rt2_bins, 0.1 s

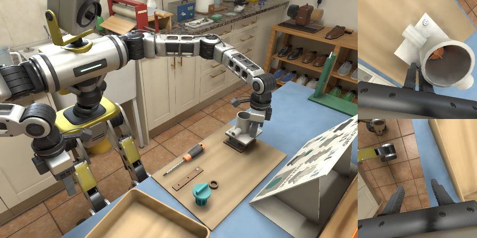R 352 -240 960, 0 0 -100, 100 -1 0, 59. L 538 382 884, 0 0 -100, -47 88 0, 8. Base. Camera 881 -318 1494, -59 55 -60, 69 73 -1

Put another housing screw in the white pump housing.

0 128 128 128 128 128 128 117 128 128 128 128 128 128 202 128 128 128
